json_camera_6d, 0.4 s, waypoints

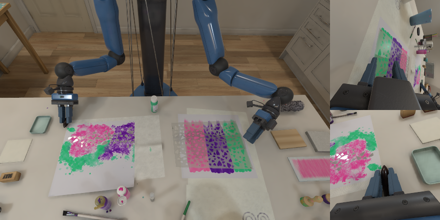R -454 47 767, -2 100 8, -100 -2 -3, 19. L 361 122 718, -58 81 7, -65 -40 -65, 40. Camera 687, 4 -59 -81
{"right": {"position": [-0.454, 0.047, 0.767], "rotation": [0.032, 0.078, -0.996, -0.999, -0.017, -0.033], "gripper": 0.019}, "left": {"position": [0.361, 0.122, 0.718], "rotation": [0.494, 0.421, -0.760, -0.648, -0.404, -0.645], "gripper": 0.040}}

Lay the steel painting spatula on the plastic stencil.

{"right": {"position": [-0.453, 0.028, 0.740], "rotation": [0.034, 0.081, -0.996, -0.999, -0.025, -0.036], "gripper": 0.016}, "left": {"position": [0.384, 0.091, 0.729], "rotation": [0.493, 0.420, -0.762, -0.647, -0.408, -0.644], "gripper": 0.040}}
